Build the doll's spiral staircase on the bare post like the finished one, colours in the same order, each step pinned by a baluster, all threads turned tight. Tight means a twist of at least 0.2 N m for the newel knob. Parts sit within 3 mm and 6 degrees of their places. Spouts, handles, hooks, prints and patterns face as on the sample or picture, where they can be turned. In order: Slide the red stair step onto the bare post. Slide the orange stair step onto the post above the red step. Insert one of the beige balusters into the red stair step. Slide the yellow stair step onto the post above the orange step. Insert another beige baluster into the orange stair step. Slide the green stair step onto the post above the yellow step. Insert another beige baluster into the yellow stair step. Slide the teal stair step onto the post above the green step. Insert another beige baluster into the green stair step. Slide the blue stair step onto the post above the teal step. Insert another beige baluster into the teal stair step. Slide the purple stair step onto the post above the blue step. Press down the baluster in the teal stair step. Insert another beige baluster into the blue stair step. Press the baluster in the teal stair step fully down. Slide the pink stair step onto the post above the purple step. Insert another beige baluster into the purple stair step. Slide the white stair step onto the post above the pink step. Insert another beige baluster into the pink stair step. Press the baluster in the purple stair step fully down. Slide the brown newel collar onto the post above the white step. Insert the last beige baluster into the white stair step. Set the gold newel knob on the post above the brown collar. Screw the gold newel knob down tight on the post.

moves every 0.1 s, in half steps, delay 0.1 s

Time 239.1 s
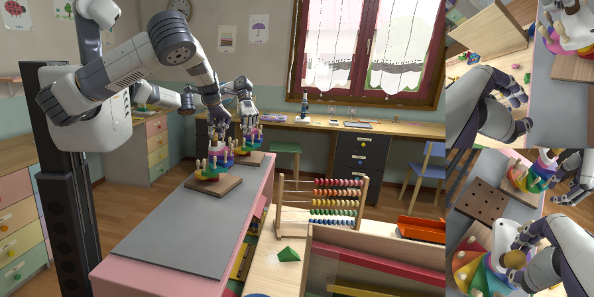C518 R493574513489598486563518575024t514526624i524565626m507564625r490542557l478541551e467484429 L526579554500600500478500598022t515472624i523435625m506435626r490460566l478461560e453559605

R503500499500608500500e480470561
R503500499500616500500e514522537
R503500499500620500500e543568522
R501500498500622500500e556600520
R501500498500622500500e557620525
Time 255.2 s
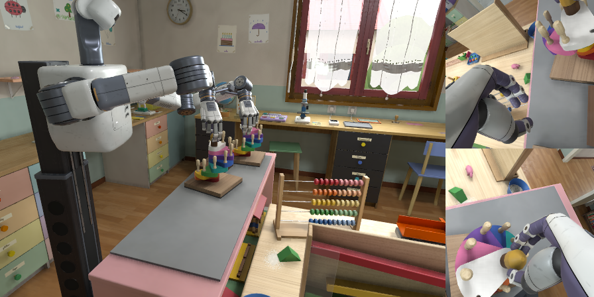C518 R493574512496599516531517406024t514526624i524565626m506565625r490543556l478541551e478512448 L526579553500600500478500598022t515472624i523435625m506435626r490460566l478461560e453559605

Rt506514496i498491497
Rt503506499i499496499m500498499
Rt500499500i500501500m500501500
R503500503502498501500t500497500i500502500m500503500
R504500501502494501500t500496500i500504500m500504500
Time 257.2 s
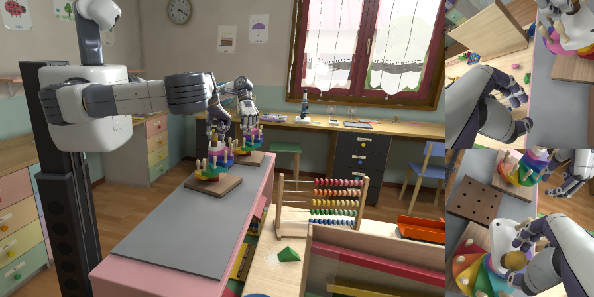C518 R493574513493598484544518588035t514521624i524572626m506572625r490540566l478539559e479522417 L526579554500600500478500598022t515472624i523435625m506435626r490460566l478461560e453559605

R497502501499390502500
R497502501500388500500
R496500501500384500500e508536543
R496500499500380500500e508514554
R496500499500378500500
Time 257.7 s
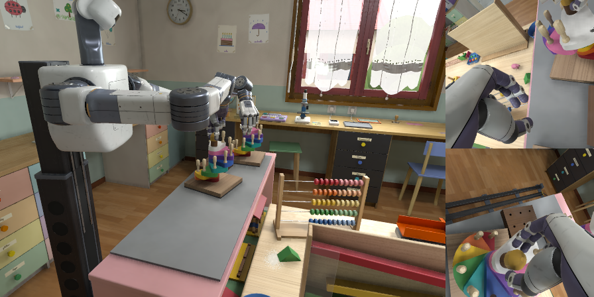C518 R493574513509598485450518585035t514521624i524572626m506572625r490540566l478539559e481531424 L526579554500600500478500598022t515472624i523435625m506435626r490460566l478461560e453558605

R497500497500380500500e504500572
R497500497500384500500e502488573 Le500500500
R499500496500388500500e497462567
R499500496500402500500
R501500498500422500500e495476545
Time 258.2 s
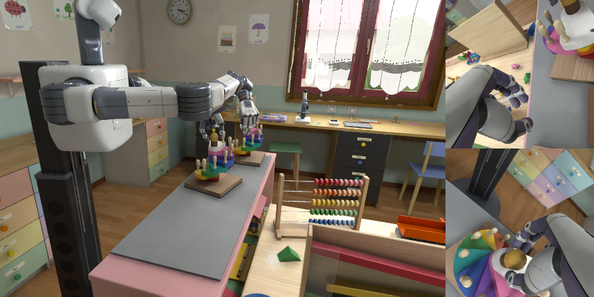C518 R492574513517599499402517504035t514521624i524572626m506572625r490540566l478539559e481526441 L526579554500600500478500598022t515472624i523435625m506435626r490460566l478461560e453558605

R501500498500448500500e496476530
R503500499498470499500
R501500498500486500500e499484510
hold
hold
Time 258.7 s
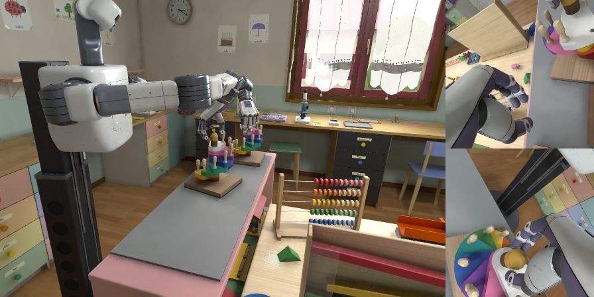C518 R493574513517599504404517478035t514521624i524572626m506572625r490540566l478539559e480522445 L526579554500600500478500598022t515472624i523435625m506435626r490460566l478461560e453559605

hold
Rt501505500i500493500m500495500
hold
R500500500501502498500i500493499m500495500
Rt500499500i500498499m500495500
R500500500500506500500m500495500
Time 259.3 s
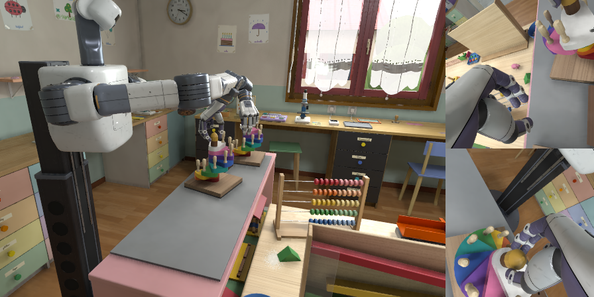C518 R492574513517598504404518479027t515524625i524566626m506567626r490540566l478539559e480522445 L526579554500600500478500598022t515472624i523435625m506435626r490460566l478461560e453559605

R502500501500512500500t500503499i499497499m500499499
R501500503500528500500t501510498i499495499m500498498r500501499l501500499
R501500503500548500500t501512498i499493499m500495498r500500497l501500497
R501502503500576500500t501510498m500495498e504496459
R501502504500596500500r500500497
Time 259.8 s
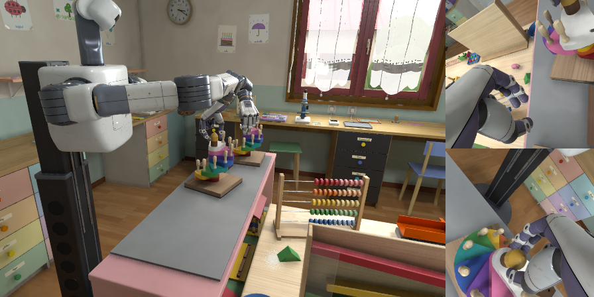C518 R492574513517598497402518512025t514526624i524565626m506565625r490540563l479539557e481523440 L526579554500600500478500598022t515472624i523435625m506435626r490460566l478461560e453559605

R502500505501608498500t502510498r500500497l501500498
R503500503503614499500t502512498i498493498m500495499l501500498e497484425
R505500504502620501500t502512497r500500497l500500498
R505500504502620501500r500500497l500500498e487452436
R505502504500614500500t502513497i499491498m500495498l500500498
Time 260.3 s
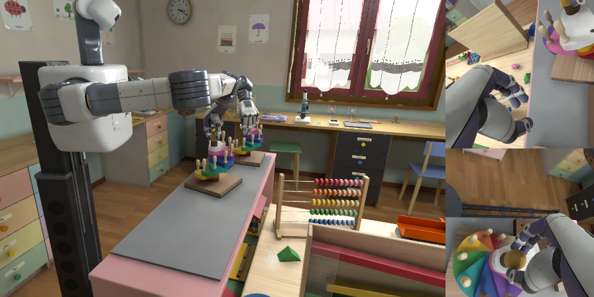C518 R493574513507598484459518589024t514526624i524565626m506565625r490540559l479539554e480517423 L526579553500600500478500598022t515472624i523435625m506435626r490460566l478461560e453559605

R504500501501610498500r500501498l500501498e477416475
R504500501500606500500l500501498e470400496
R504500499502600501500t503514497i498493498
R504500499502598501500r499501499l500501499e464402536
R504500499500598500500
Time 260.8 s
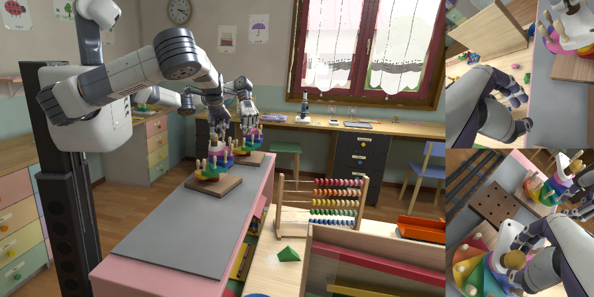C518 R493574513492598485546517587024t514525624i524564626m507565625r490541557l479541552e472494423 L526579554500600500478500598022t515472624i523435625m506435626r490460566l478461560e453559605

R503500499500596500500
R503500499500602500500r500501499l500501499e469446563
R503502499500610500500e496494547
R503502499500616500500e515526541
R501502498500620500500e535560534
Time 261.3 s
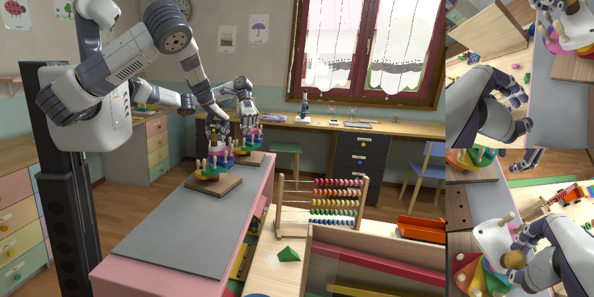C518 R493575513483599497597517517024t514525624i524564626m507565625r490542556l478542551e468485435 L526579554500600500478500598022t515472624i523435625m506435626r490460566l478461560e453559605

R501500498500620500500e546590531
R501500498500622500500e553622530
R499502497499618502500t505514497m499496499r500501500e543624534
R499502497499612502500
R498500499499596502500
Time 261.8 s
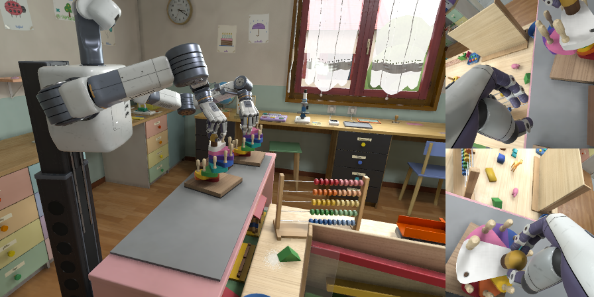C518 R493575512489599513565517426024t513525624i524564626m506565625r490543556l478542551e478509444 L526579553500600500478500598022t515472624i523435625m506435626r490460566l478461560e453559605

R498500499499574502500
R498500499501548503500
R500500500501528503500
hold
hold
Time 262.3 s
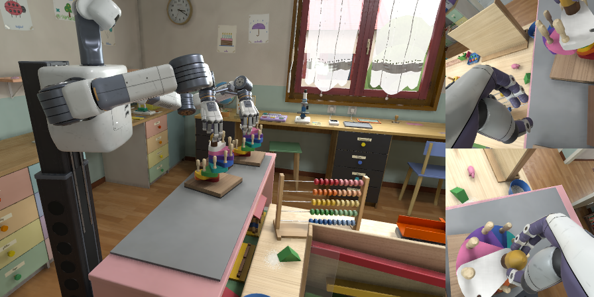C518 R493575512496599516531517406024t514526624i524564626m505565625r490543556l478542551e478511448 L526579554500600500478500598022t515472624i523435625m506435626r490460566l478461560e453559605

Rt504513497
Rt502506499i499497499m500498500
Rt500499500i500501500m500501500
Rt500497500i500503500m500503500
R500502500501496503500t500496500i500504500m500505500
R500502500500488500500t501496500i500507500m500505500r500498502l500499501
R499500502500472500500t501498500i500505500m501504500r500499504l501498505
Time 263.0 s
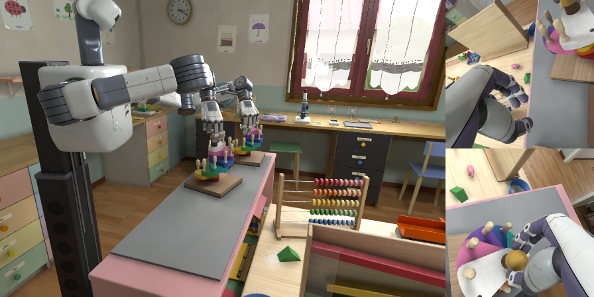C518 R493575512495599516534517408033t514522624i524569626m505570625r490542556l478542551e478511448 L526579554500600500478500598022t515472624i523435625m506435626r490460566l478461560e453559605

R501500503500452500500t501500500m501502500r500497505l500498504
R502500501499428502500r500499506l501498504
R502500501499408502500l500499504e509512452
R501500503500394500500r500500504l501499504
R503502503500388500500l500500503
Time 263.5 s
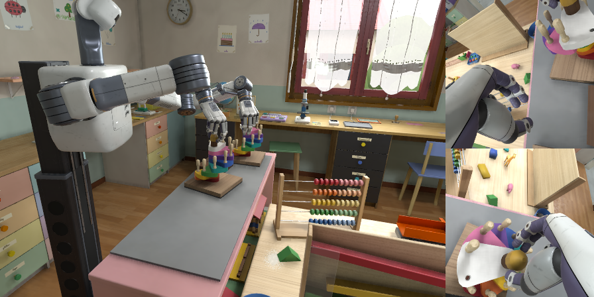C518 R493575513485599509584517448035t515522624i524572626m506572625r490540564l478539558e479512439 L526579554500600500478500598022t515472624i523435625m506435626r490460566l478461560e453559605

R501500503500384500500r500500502
R499500504500382500500
R499500504500382500500e499518432
R499500504500382500500
R499500504501386503500
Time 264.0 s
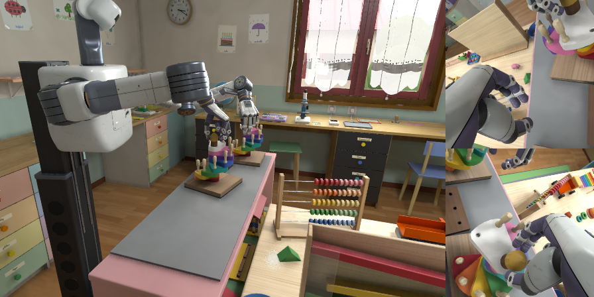C518 R493575513485599491587517546035t515522624i524572626m506572625r490540566l478539559e479516422 L526579554500600500478500598022t515472624i523435625m506435626r490460566l478461560e453559605

R497500503501388503500e498530459
R497500501500390500500
R497500501500392500500
R497502501500392500500
R497502501500388500500
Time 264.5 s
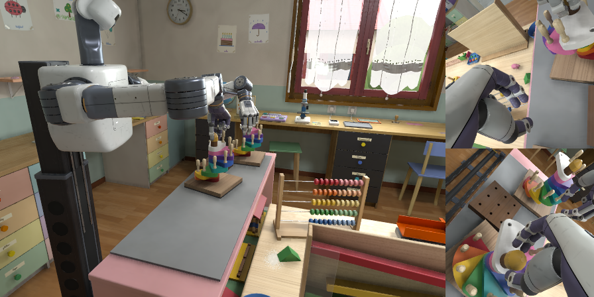C518 R493575513498598482511518598035t515522624i524572626m506572625r490540566l478539559e480525417 L526579554500600500478500598022t515472624i523435625m506435626r490460566l478461560e453559605

R496500501500386500500e508532537 Le500500500
R496500499500384500500e509518552
R496500499500384500500
R496500499500382500500e505508570
R497500497500384500500
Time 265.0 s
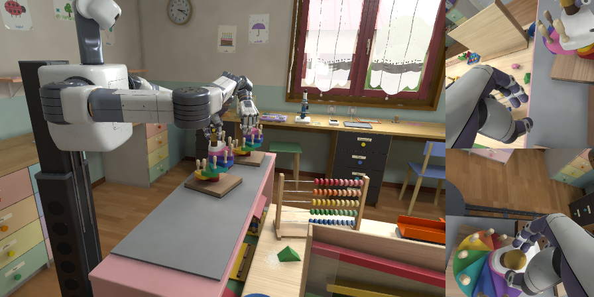C518 R493575513514598489423518561035t515522624i524572626m506572625r490540566l478539559e481531430 L526579554500600500478500598022t515472624i523435625m506435626r490460566l478461560e453558605

R499500496500390500500e499472568 Le500502500
R499500497500406500500e497460556 L500498500
R501498498498426499500
R499500497498452499500
R501502498500474500500
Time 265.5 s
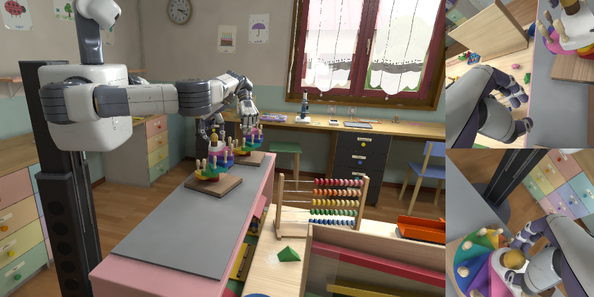C518 R492575513518598501402518492035t515522624i524572626m506572625r490540566l478539559e481526443 L526579554500600500478500598022t515472624i523435625m506435626r490460566l478461560e453558604

R501500498500488500500
Re498492499
R500500500
hold
hold
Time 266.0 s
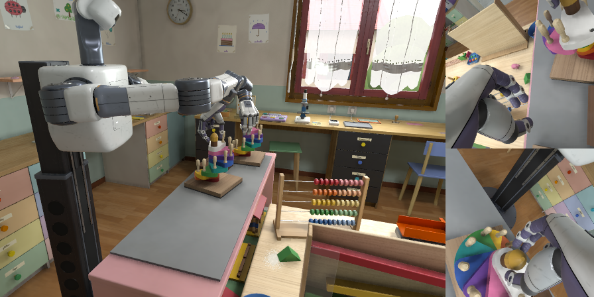C518 R492575513517598502402518487035t515522624i524572626m506572625r490540566l478539559e480525444 L526579554500600500478500598022t515472624i523435625m506435626r490460566l478461560e453559604

Rt500505500i500494500m500495500
R500500500500502500500
Rt500505500i500494500m500495500
R500500500502502501500t501500500i500496500m500495500
R500500500500506500500i500499500m500495500
R500500500500512500500t500503499i500497499m500499499
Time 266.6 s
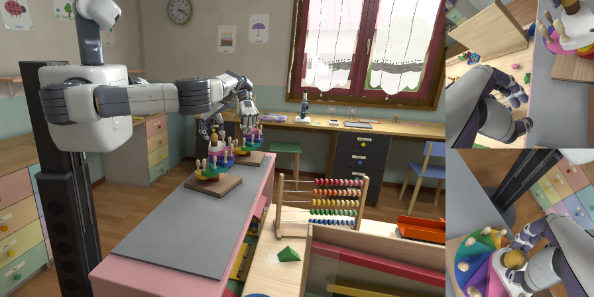C518 R492575513517598502402517489027t515524625i524567626m506566626r490540566l478539559e480525443 L526579554500600500478500598022t515472624i523435625m506435626r490460566l478461560e453559604

R501500503500530500500t500509498i499495498m500498498r500500499
R501500503500550500500t501513497i499493498m500496498r500500497l501500497
R501500503500576500500e502498452
R501500503501596498500r500500497l501501497
R503500503501612498500t503511498r500500497l501501498e499490425
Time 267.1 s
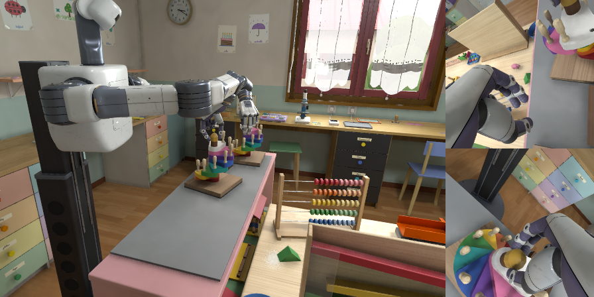C518 R493575513517598494406518531025t514526624i524566625m506565625r490540563l479539557e481526435 L526579554500600500478500598022t515472624i523435625m506435626r490460566l478461560e453559604

R503500503502618501500t503513497m500495498l501501498
R504500501502622501500t503514497i499493498r500500497l500500498e493468432
R504500501500622500500t503516496i498492498m499494498l500500498
R504500501501612498500r500501497l500500498e484434456
R502500501503606499500t504515496l500501498e481420476
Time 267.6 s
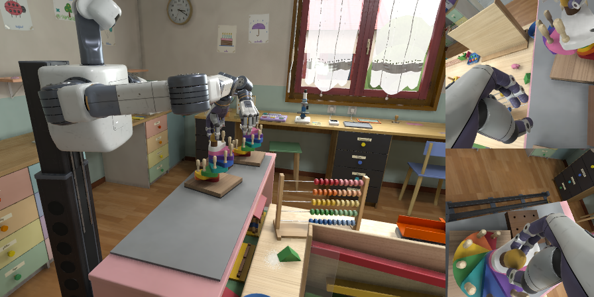C518 R493575513504598482479518596024t514526624i524566625m506565625r490540559l479540553e479516419 L526579553500600500478500598022t515472624i523435625m506435626r490460566l478461560e453559604

R502500501502602501500t503511498i499494499m500497499r500501498
R504500501500600500500r499501498l500501499e478418513
R502500501500598500500t503512497i499493498l500501499
R502500501500598500500t504515497i499493498m500496499r499501499
R502500501500600500500t504516496i499492498r500502499e498482535
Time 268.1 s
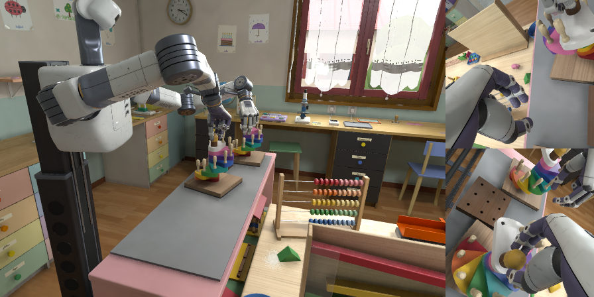C518 R493575513489599486561517577024t514526624i524565626m506565625r490542556l478541551e474497422 L526579554500600500478500598022t515472624i523435625m506435626r490460566l478461560e453559604

R502500501500606500500m500495498
R503500499500616500500
R502500501498622499500
R500500500498624499500e506514572
R500500500500624500500e526572558
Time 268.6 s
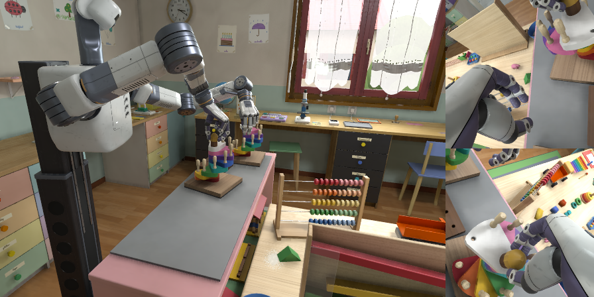C518 R493575512483599502598517492024t513526624i524565626m506564625r490543556l478542551e474496436 L526579553500600500478500598022t515472624i523435625m506435626r490460566l478461560e453559604

R500500500499620502500e535612544
R501500498499618502500
R500500500499614502500t507516496
R497500501497598501500
R499500502499578502500
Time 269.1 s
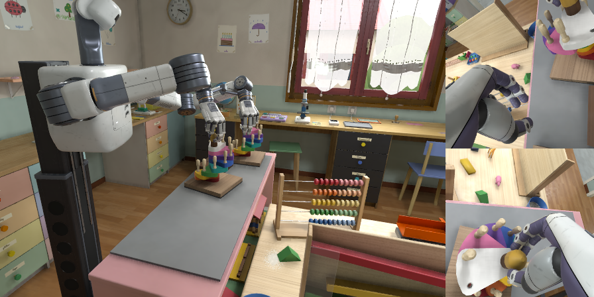C518 R493575512493598516544518412024t514526624i524565626m506565625r490543556l478542551e478513447 L526579554500600500478500598022t515472624i523435625m506435626r490460566l478461560e453559604

R500500500499550502500
R500500500499528502500
R500500500499512502500
hold
hold
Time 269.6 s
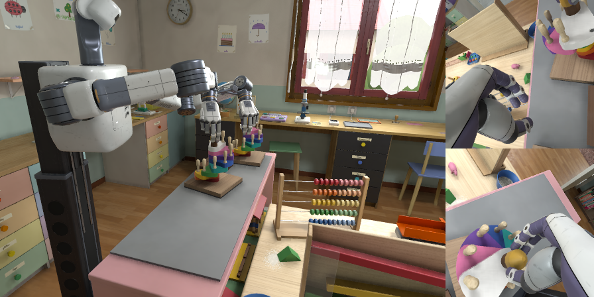C518 R493575512499599517514517402024t515527624i524565626m506565625r490543556l478542551e478515450 L526579554500600500478500598022t515472624i523435625m506435626r490460566l478461560e453559604

Rt502510498i499495499m500496499
Rt500502500i500499500m500499500
Rt500498500i500502500m500502500
R502500501501498503500t500497500i500504500m500504500
R502500501500494500500t501496500i500505500m500505500
R500500500500488500500
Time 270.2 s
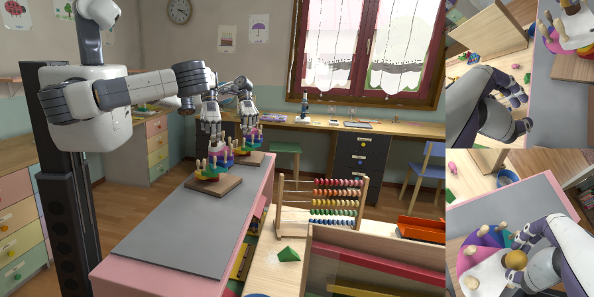C518 R493575512498599517516517403031t515523625i524569626m506569625r490543556l478542551e478515449 L526579554500600500478500598022t515472624i523435625m506435626r490460566l478461560e453559604

R499500502500472500500t500498500i500504500r500498502l500499502
R500500500500452500500i500502500r500499504l501497503
R502500501500426500500t499500500m501500500r500498507l501498505
R504500501499406502500l500499503
R503500503499394502500t500501500r500500504l500500502
